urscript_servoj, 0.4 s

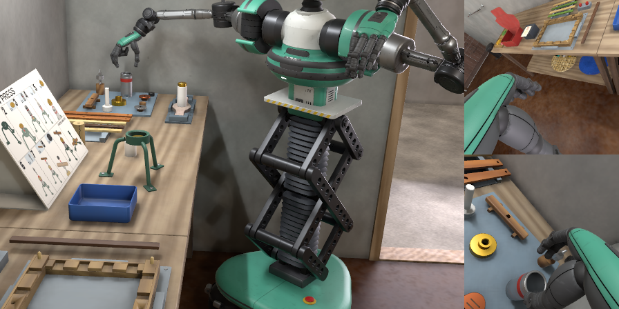R joints 96 124 -99 56 121 -54 -46, 96 -835 954, 1 0 -100, 85 -53 1, 62, tips 15 9 125, 24 85 125, 6 85 125, -10 40 66, -21 39 60. L joints 41 80 6 113 83 -98 22, 417 397 1198, 0 0 -100, -100 0 0, 96, tips 15 12 123, 21 -106 124, 4 -106 125, -13 -107 122, -28 -104 102. Torso joints 272. Base. Camera 1649 1022 1472, -73 -59 -35, -65 76 5
servoj([1.6699, 2.1588, -1.7204, 0.9855, 2.1099, -0.9466, -0.7979]) # right
rq_move(91) # right
set_thumb([0.015, 0.009, 0.125]) # right
set_index([0.024, 0.085, 0.125]) # right
set_middle([0.006, 0.085, 0.125]) # right
set_ring([-0.010, 0.040, 0.066]) # right
set_little([-0.021, 0.039, 0.060]) # right
servoj([0.7240, 1.3903, 0.1058, 1.9796, 1.4401, -1.7172, 0.3890]) # left
rq_move(0) # left
set_thumb([0.015, 0.012, 0.123]) # left
set_index([0.021, -0.106, 0.124]) # left
set_middle([0.004, -0.106, 0.125]) # left
set_ring([-0.013, -0.107, 0.122]) # left
set_little([-0.028, -0.104, 0.102]) # left
set_torso([0.272])
set_base([0.000, 0.000, 0.0000])

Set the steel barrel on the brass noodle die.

servoj([1.7281, 2.0871, -1.7546, 0.8078, 2.1335, -0.9997, -0.9006]) # right
set_thumb([0.015, 0.008, 0.125]) # right
set_index([0.024, 0.086, 0.125]) # right
set_ring([-0.010, 0.041, 0.066]) # right
servoj([0.7209, 1.3899, 0.1096, 1.9803, 1.4394, -1.7183, 0.3886]) # left
set_base([0.000, 0.000, 0.0005])
